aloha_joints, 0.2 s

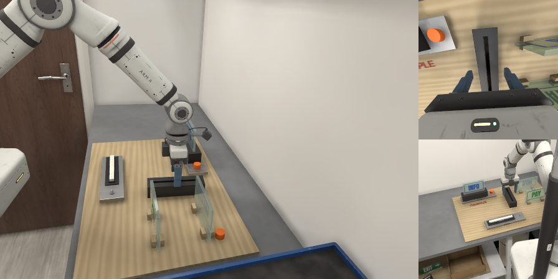R joints -10 42 95 0 43 6, 626 103 73, 0 0 -100, 7 -100 0, 72. Torso joints 559. Base. Camera 584 -634 576, 16 88 -45, 99 -14 8
[-0.180, 0.734, 1.657, 0.000, 0.756, 0.112, 0.65, 0.559, 0.000, 0.000, 0.000]

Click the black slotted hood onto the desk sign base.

[-0.180, 0.754, 1.659, 0.000, 0.734, 0.113, 0.65, 0.559, 0.000, 0.000, 0.000]
